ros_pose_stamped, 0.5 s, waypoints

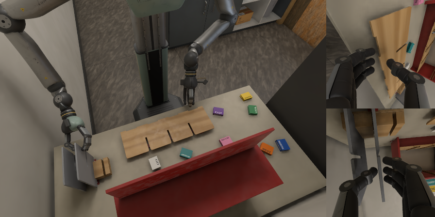R 513 -512 144, 92 10 -37, -9 99 4, 10, tips 0 -15 144, 23 13 146, 0 13 146, -23 13 146. L 412 55 59, 64 -24 -73, 69 -24 68, 23, tips 0 22 145, 23 -20 146, 0 -20 146, -23 -20 146. Base. Camera 873 -249 858, -51 16 -85, 34 94 -2
right_pose: {position: {x: 0.5130, y: -0.5120, z: 0.1437}, orientation: {x: -0.028, y: 0.829, z: 0.042, w: 0.558}}
right_gripper: {position: 0.0103}
right_thumb: {thumb_x: 0.0000, thumb_y: -0.0154, thumb_z: 0.1444}
right_index: {index_x: 0.0230, index_y: 0.0131, index_z: 0.1462}
right_middle: {middle_x: 0.0000, middle_y: 0.0126, middle_z: 0.1463}
right_ring: {ring_x: -0.0230, ring_y: 0.0131, ring_z: 0.1462}
left_pose: {position: {x: 0.4119, y: 0.0554, z: 0.0587}, orientation: {x: 0.762, y: 0.536, z: 0.205, w: 0.302}}
left_gripper: {position: 0.0235}
left_thumb: {thumb_x: 0.0000, thumb_y: 0.0215, thumb_z: 0.1450}
left_index: {index_x: 0.0230, index_y: -0.0197, index_z: 0.1461}
left_middle: {middle_x: 0.0000, middle_y: -0.0197, middle_z: 0.1461}
left_ring: {ring_x: -0.0230, ring_y: -0.0197, ring_z: 0.1461}
base: {forward: 0.0000, left: 0.0000, turn_left: 0.000}

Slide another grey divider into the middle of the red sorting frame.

right_pose: {position: {x: 0.5211, y: -0.5117, z: 0.1453}, orientation: {x: -0.028, y: 0.828, z: 0.042, w: 0.558}}
right_gripper: {position: 0.0000}
right_thumb: {thumb_x: 0.0000, thumb_y: -0.0137, thumb_z: 0.1444}
right_index: {index_x: 0.0230, index_y: 0.0058, index_z: 0.1462}
right_middle: {middle_x: 0.0000, middle_y: 0.0045, middle_z: 0.1465}
right_ring: {ring_x: -0.0230, ring_y: 0.0058, ring_z: 0.1463}
left_pose: {position: {x: 0.4114, y: 0.0553, z: 0.0588}, orientation: {x: 0.761, y: 0.536, z: 0.205, w: 0.302}}
left_gripper: {position: 0.0237}
left_thumb: {thumb_x: 0.0000, thumb_y: 0.0213, thumb_z: 0.1452}
left_index: {index_x: 0.0230, index_y: -0.0200, index_z: 0.1462}
left_middle: {middle_x: 0.0000, middle_y: -0.0200, middle_z: 0.1462}
left_ring: {ring_x: -0.0230, ring_y: -0.0200, ring_z: 0.1462}
